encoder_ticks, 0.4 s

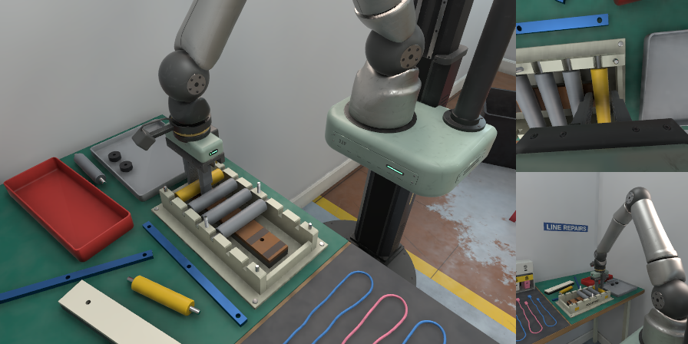R joints 21 29 11 114 -9 38 -5, 492 -96 43, 0 0 -100, 2 -100 0, 30. Torso joints 462. Base. Camera 786 392 539, -52 -57 -64, -73 68 -1
2289,2373,2176,3349,1949,2479,1987,30,462,0,0,2048

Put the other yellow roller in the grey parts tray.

2289,2372,2176,3349,1949,2480,1987,0,462,0,0,2048
